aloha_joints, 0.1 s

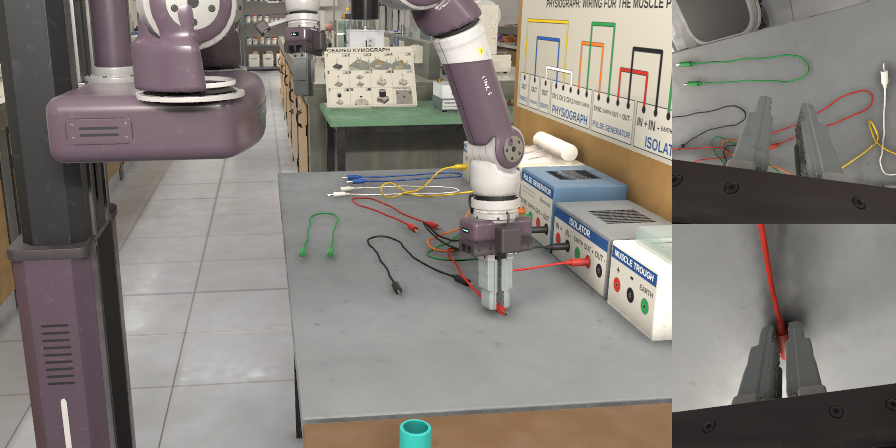R joints -14 59 36 62 -15 24 105, 481 -111 797, 1 -10 -99, 98 21 -1, 11. L joints 60 15 30 97 6 47 -90, 241 470 1047, -1 -19 -98, 42 89 -17, 24. Torso joints 799. Base. Camera 140 -1135 1217, 10 96 -28, 99 -10 -1
[1.055, 0.261, 0.530, 1.701, 0.110, 0.822, -1.573, 0.25, -0.237, 1.028, 0.627, 1.089, -0.260, 0.419, 1.834, 0.12, 0.799, 0.000, 0.000, 0.000]

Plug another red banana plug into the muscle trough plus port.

[1.055, 0.261, 0.530, 1.701, 0.110, 0.822, -1.573, 0.25, -0.236, 1.016, 0.627, 1.097, -0.258, 0.423, 1.831, 0.00, 0.799, 0.000, 0.000, 0.000]
